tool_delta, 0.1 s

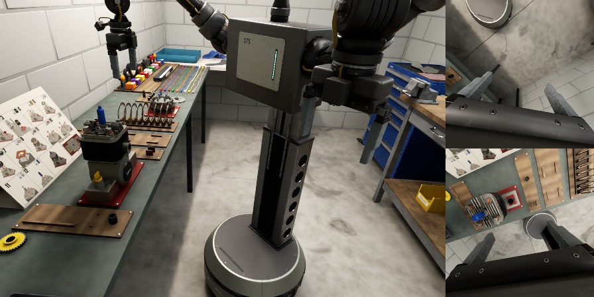R -319 240 947, 0 100 0, 17 0 99, 110. L 203 215 428, 0 100 0, 63 0 -78, 110. Base. Camera 1442, 2 49 87, 100 -5 0

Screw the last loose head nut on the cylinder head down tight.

R500509499499500489501 L499500501 B500500500
